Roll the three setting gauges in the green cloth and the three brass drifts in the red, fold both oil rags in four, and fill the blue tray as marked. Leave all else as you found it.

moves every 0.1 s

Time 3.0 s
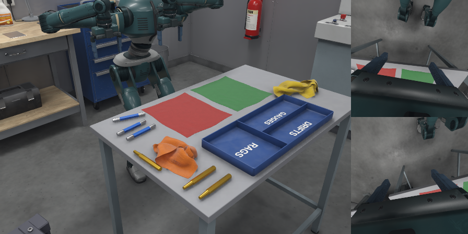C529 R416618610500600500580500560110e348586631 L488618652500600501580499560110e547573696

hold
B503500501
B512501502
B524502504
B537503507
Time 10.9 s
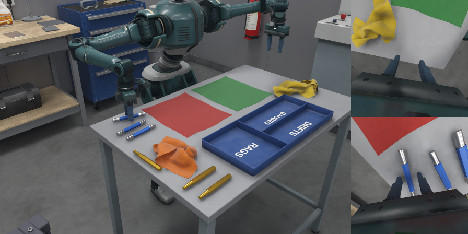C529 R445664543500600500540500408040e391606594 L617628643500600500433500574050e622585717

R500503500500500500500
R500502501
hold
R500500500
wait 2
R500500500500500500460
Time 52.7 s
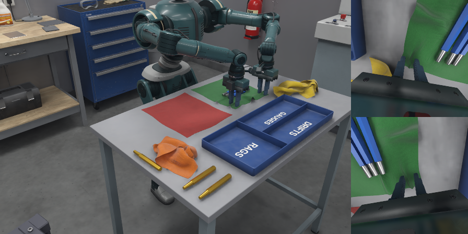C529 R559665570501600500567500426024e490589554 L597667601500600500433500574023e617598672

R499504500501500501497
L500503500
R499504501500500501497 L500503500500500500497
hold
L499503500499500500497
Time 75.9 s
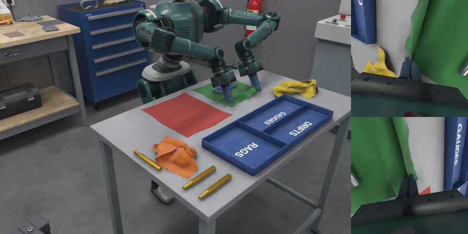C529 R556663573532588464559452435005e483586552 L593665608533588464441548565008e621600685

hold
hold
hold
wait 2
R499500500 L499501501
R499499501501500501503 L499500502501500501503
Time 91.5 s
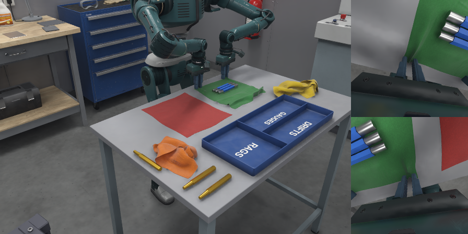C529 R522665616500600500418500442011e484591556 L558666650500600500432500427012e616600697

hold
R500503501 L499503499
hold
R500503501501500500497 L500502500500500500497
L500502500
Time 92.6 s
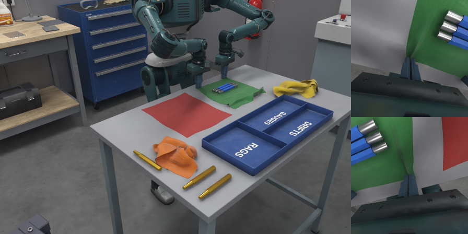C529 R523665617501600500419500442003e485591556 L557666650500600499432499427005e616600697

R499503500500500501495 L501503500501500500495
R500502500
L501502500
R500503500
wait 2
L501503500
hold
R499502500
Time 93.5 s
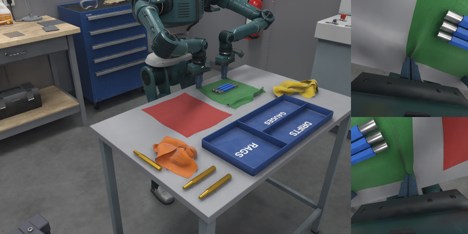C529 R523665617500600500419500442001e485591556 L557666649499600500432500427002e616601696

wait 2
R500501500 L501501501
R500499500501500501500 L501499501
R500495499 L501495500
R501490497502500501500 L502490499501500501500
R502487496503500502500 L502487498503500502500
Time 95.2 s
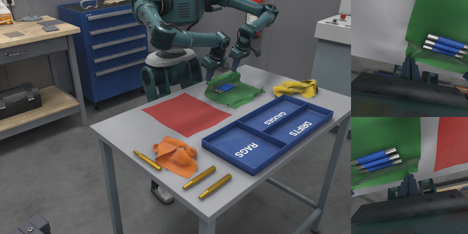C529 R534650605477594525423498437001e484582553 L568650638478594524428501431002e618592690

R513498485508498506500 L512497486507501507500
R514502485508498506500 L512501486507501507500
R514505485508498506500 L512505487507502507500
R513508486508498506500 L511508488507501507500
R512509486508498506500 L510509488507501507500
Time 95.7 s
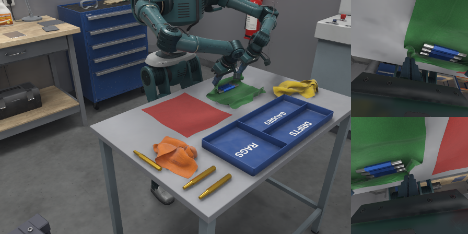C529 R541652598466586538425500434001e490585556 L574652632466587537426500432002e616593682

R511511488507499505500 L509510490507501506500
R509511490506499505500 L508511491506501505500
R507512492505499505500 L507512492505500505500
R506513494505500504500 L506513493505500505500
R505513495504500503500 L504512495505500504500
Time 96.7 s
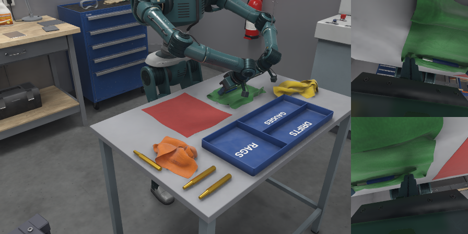C529 R546661592456575549426500433001e500594564 L579662626456576548426500433002e610598671

R500501500500500500500
R500501500
hold
hold
hold
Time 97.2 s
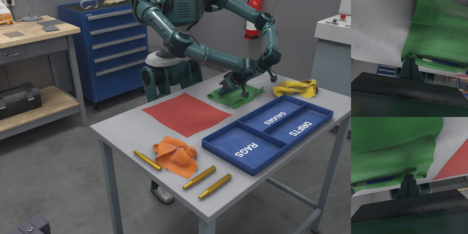C529 R546661592456575549426500433001e500594564 L579662626456576548426500433002e610598671

R500500500500500501515 L500500500500500500514
hold
hold
hold
hold
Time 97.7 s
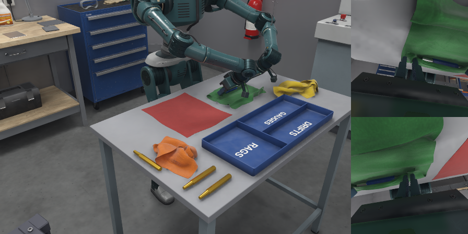C529 R546661592455575549426500433011e501594565 L579662626456576548426500433016e610598671

hold
hold
hold
hold
hold
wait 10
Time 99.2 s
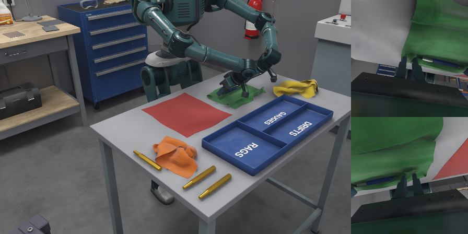C529 R546661592455575549426500433016e501594565 L579662626456576548426500433016e610598671

hold
hold
hold
hold
hold
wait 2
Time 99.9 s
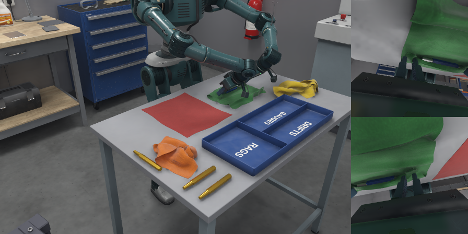C529 R546661592455575549426500433016e501594565 L579662626456576548426500433016e610598671

hold
hold
hold
hold
hold
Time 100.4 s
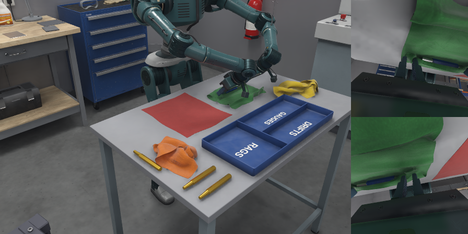C529 R546661592455575549426500433016e501594565 L579662626456576548426500433016e610598671

hold
hold
hold
hold
hold
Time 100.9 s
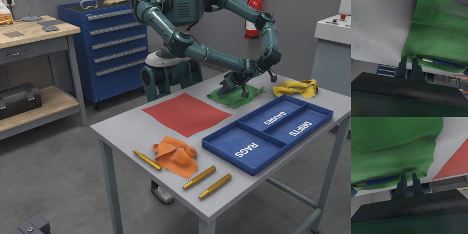C529 R546661592455575549426500433016e501594565 L579662626456576548426500433016e610598671

hold
hold
hold
hold
hold
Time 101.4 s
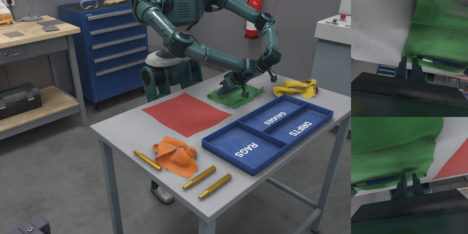C529 R546661592455575549426500433016e501594565 L579662626456576548426500433016e610598671

hold
hold
hold
hold
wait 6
R500500499500500499500 L501500499
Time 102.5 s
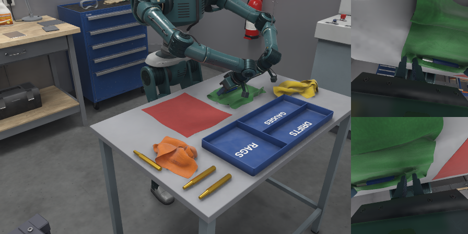C529 R546661592455575549426500433016e501594565 L579662626456576548426500433016e610598671

R501499498500500499503 L503498497500500500503
R504496495499500499500 L505496495499500499500
R506494492498500498503 L506494493499500499504
R507493490497500497500 L508493490498500498500
R508492488495500496503 L509492488496500496503
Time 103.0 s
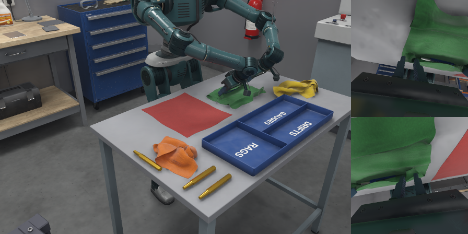C529 R548659589458577547426500433023e501592564 L581659623457577547426500433023e610597670

R510491487492500493500 L511491487492500493500
R510491486490500490503 L512490486489500490503
R510491485488500489500 L512491485488500489500
R510492484488500489500 L511492484488500489500
R510494485488500489500 L510494485488500490500
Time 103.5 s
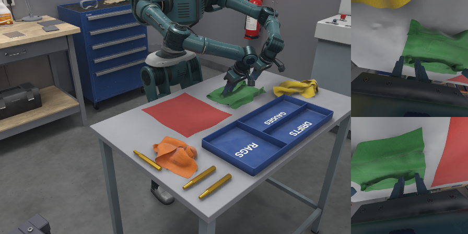C529 R553654582472590532426501433029e497585560 L587655616471590532426501433029e613591671

R510497486488500490503 L510496485487500490503
R509498487488500490500 L510498486487499489500
R509499489488500489500 L509499487488500489500
R507499489488500489500 L508499488489500490500
R506500491489500491500e492490495 L507499489490500491500
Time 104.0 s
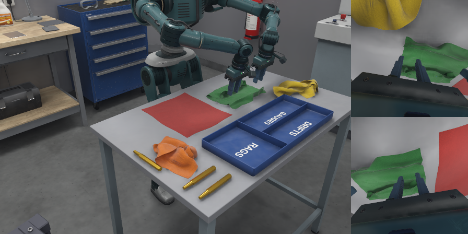C529 R558653575490599511426500432032e493580556 L592654609490599512426500433032e615588675

R506500492492500493500 L506499491491500493500
R505500494494500494503 L505500493493500494503
R503500496495501496500 L503500496495500496500
R502500498497500497500 L501500498497500497500
R501500499499500499500 L501500499
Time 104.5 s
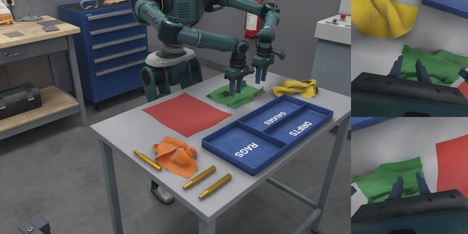C529 R560653573500600500426500433035e491578555 L594653606500600500426500433035e616588677

hold
hold
hold
R501501498 L502501497500501500500
R502501496500499500500 L504501493500503500500
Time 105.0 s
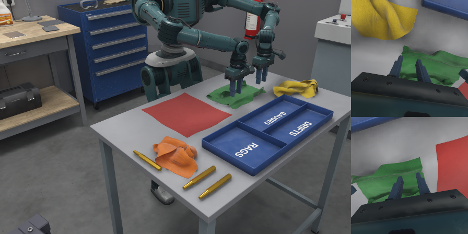C529 R560653572500600500426500432035e491578555 L595654605500600500425500434035e616588676

R504503492500498500500 L507502488500505500500
R506505489500497500500 L510503485500507500500
R506508487499497500500 L509506486500508500500
R505509488 L506509490500508500500
R503512490500499500500 L502513494500506500500
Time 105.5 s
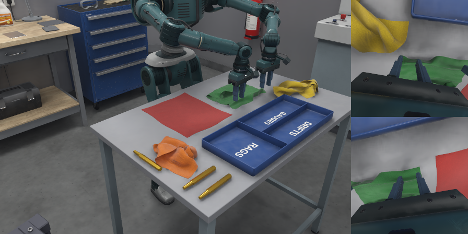C529 R563657566500600500429500430035e493579556 L599657599500600500417500444035e614588671

R502513492 L501515498
R502513495 L499514500
R501510498 L499511501
R500508501 L497508503
R500506500 L496506505
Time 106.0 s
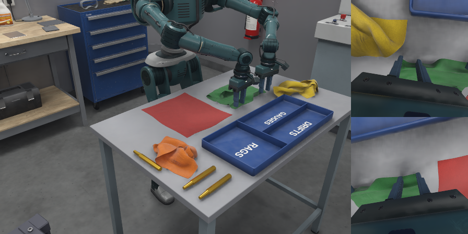C529 R563662565500600500429500429035e494583557 L598663599500600500417500445035e613591671

R500504500 L496504505
R500503500 L497503504
hold
L499501501
hold
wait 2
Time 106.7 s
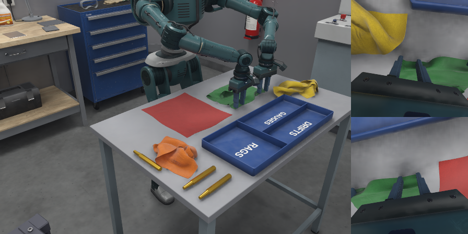C529 R563663565500600500429500429035e494584557 L597664601500600500417500445035e613592672

R500502501 L498502502
R500506503 L495505504
R500508503500499499500 L495507504
R500506502 L497505502
R500505501500500500497 L499504500
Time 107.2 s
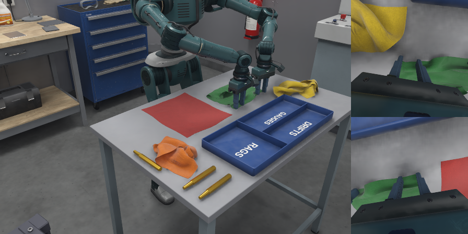C529 R564665565501600499430500429035e494584558 L595666602500600500417500444035e613593672

R500505501500500500496 L500504499
R499505501501500500500 L500504500500500500497
R499504501501500500503 L500505500
R500504501501500500497 L500505500500500500496
R500504500501500500497 L500504500
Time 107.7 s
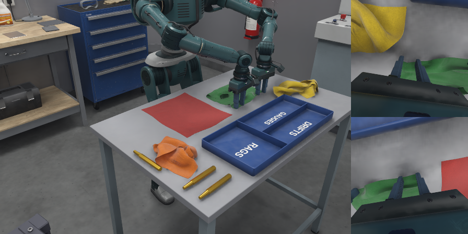C529 R564665565500600499430500429029e494584558 L595666602500600500417500444031e613593672

L500503500500500500497
hold
R499504501500500500496 L500504500500500500497
hold
R500504501501500500497 L500503500
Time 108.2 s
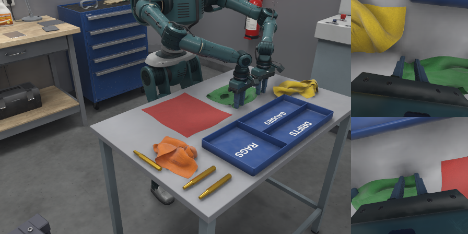C529 R564665565500600499430499429025e494584558 L595666602500600500417500444025e613593672

hold
R500504501501500500497 L500503500500500500497
hold
R500503501 L500504500
hold
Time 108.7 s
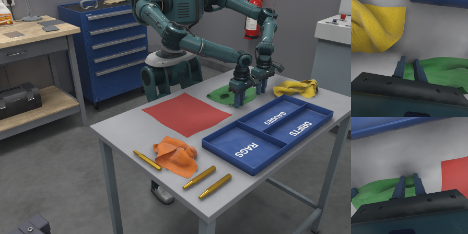C529 R564665566500600499430500429022e495584558 L595666602500600500417500444023e613593672

R500504501501500500497 L500504500500500500496
L500503500
hold
R500504501500500500497 L500504500
R500504501500500500496 L500504500500500501496
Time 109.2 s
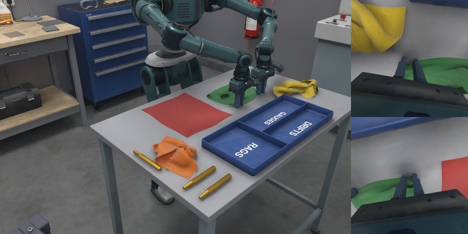C529 R564665566500600499430499429016e495584558 L595666601500600500417500444016e613593672

hold
R500504501501500500497 L500503500500500500500
L500504500
R500504501501500500497 L500504500500500500496
hold
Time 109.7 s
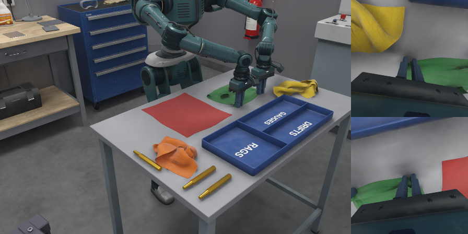C529 R564665566500600500430500429011e495584558 L595666601500600499417500444012e613593672

hold
hold
R500504501500500500497 L500504500500500500497
R501504501500500500507
L500503501
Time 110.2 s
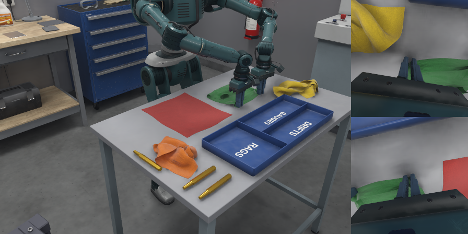C529 R564665566500600500430500429008e495584558 L595666601500600499417500444008e613593672

hold
R499504500500501500497 L500504500501500500497
hold
L501504501501500500504
R499504499500500500505
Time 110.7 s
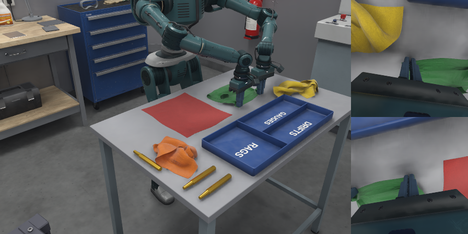C529 R564665566501600500430500429002e495584558 L594666601500600500417500444005e612593672

R499504499500500500495 L501504501500500500495
hold
R499504500
hold
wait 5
R499504499
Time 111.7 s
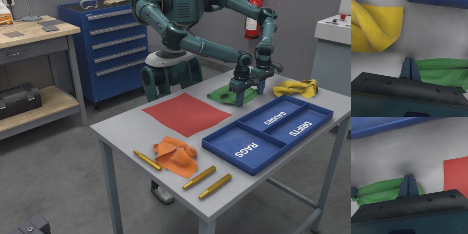C529 R564665566501600500430500429002e495584558 L594666601500600499417499444002e612593672

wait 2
R499503499 L501503501
R499501499500500501500 L502501500
R500497498 L504496498501500499500
R500493498 L505491497
R499487498 L505485497
R498484499 L503481498
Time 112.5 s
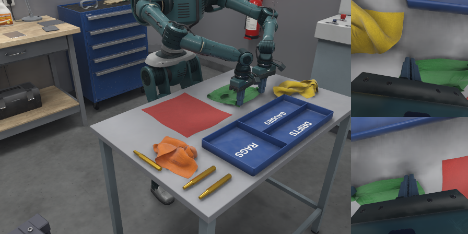C529 R565662566500600500430500429002e495583558 L595663600500600500417500444002e613592671

R497480500499501500500 L502476500499498498500
R495477503498501499500 L500474503498497497500
R492475506497501498500 L498471505497496497500
R490475508496502497500 L496471507498496497500
R489478510496502497500 L495474508497496497500
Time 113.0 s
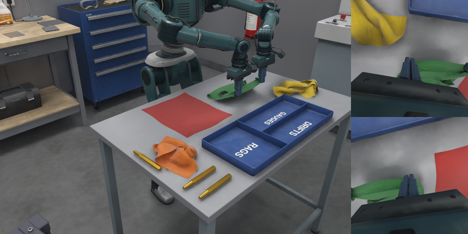C529 R562650569504600496428500430002e490577554 L594650601504600496420501440002e616586674

R488481511497501498500 L494478510497496497500
R486483514497501498500 L491481513497497497500
R484485516496501497500 L488482517497497496500
R482486517496501497500 L484483520496497496500
R481487518496501498500 L482485523496497497500
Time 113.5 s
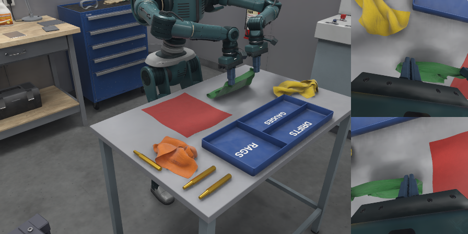C529 R555642577510599490427500431002e484572552 L588640608510599490423501436002e618583679

R481490519496501498500 L482488524497497497500
R481493519496501497500 L482492524497497497500
R482496518496501497500e494495498 L483496523497498496500
R482500517496501497500e496498499 L483500522497498496500
R482504518496501497500e499501500 L483504522497499496500
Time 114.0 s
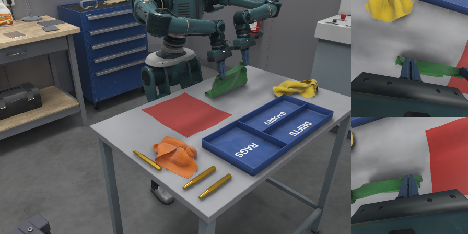C529 R546638586516597483427501432002e480569551 L578636619516597483426500433002e620583684

R482507518496501497500 L483507523496499496500
R483509517495500497500 L483511523496500495500
R483510516495500497500 L484512521496500495500e498508500
R484512514495501497500 L486514519497500496500
R486512513495501497500 L488514517497499496500
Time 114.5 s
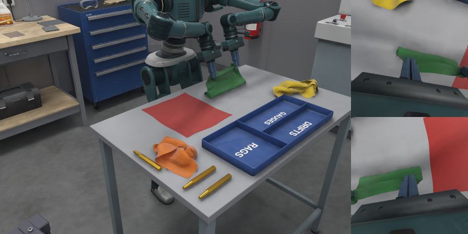C529 R538643595523594476426501432002e482573551 L569641629522594475426500433002e619587684

R489513510495500497500 L490514515496499495500
R491512507495500497500 L492513512495500495500
R492512506495501496500 L493514511495500495500
R492512506494501496500 L494515510496500494500
R493513505494500496500 L495516509496500494500
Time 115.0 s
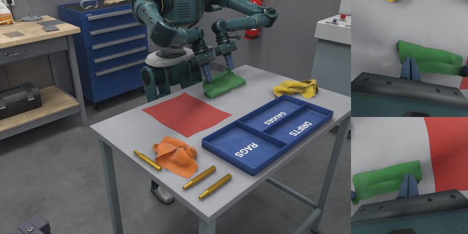C529 R534649600530590468426501432002e485580553 L564648634529590467426500433002e616595683

R494514504494500496500 L496516508496500495500e494508493
R495514503494501496500 L497516507495499495500e496501488
R496513502495501497500 L499514505496499495500e496498485
R497510500496501497500 L500512503497499496500e496498487
R498508499496501498500 L501510502498500497500e497497489
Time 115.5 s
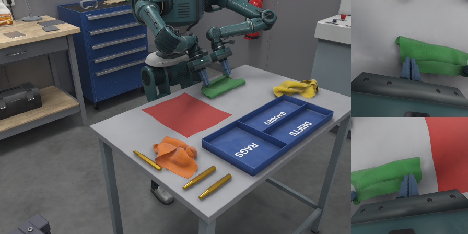C529 R533655602536585461426501432002e488587556 L562655636536584460426500433002e613597678

R498506498497501499500 L502507502499500497500e498496490
R499505498 L502505502e498495491
R499502498499500500500 L502502501500499499500e499496494
hold
hold
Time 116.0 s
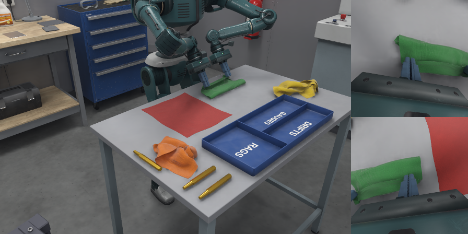C529 R532657602538583460427501432002e489589557 L562657636538583458426500433002e613595674

hold
hold
R497500499 L500500503
R496500501500501501500 L499500504502500500500
R494500504501501502500e503499501 L497500507504500502500
R492499506501501503500 L495500508505500503500
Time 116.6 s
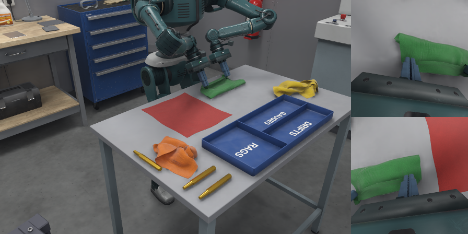C529 R531657603537584461426501432002e489589557 L560657638536585461426500433002e613595675

R490499508502501504500 L494500509506500503500
R489500509503501504500 L493501510506500504500
R490501509503501504500 L493501511506499505500
R491502508503501504500 L494502510506499504500
R491504507503501505500 L495504509506500504500
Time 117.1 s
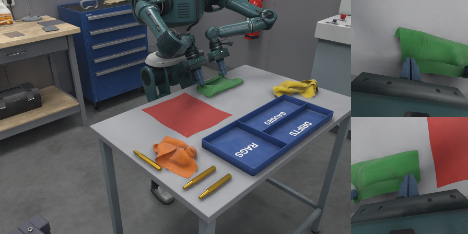C529 R527657608531588465426500433002e490591558 L557658642529590468426500433002e613596676

R492506506504501504500 L495506508506500503500
R493507506504500504500 L496508508505500503500
R493508505503500504500 L496509507504500503500
R494508503502500504500 L498509506504500503500
R496508502502501503500 L498508505
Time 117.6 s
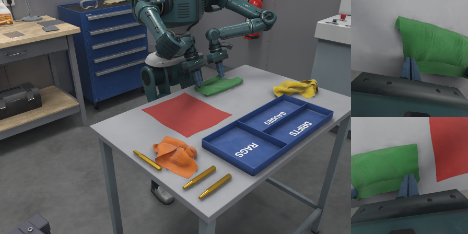C529 R524660611526592470426499433002e489593558 L554661645523594474426500433002e613597678

R497506501 L500506503503499501500
R497504500501500502500 L500504502
hold
hold
hold
hold
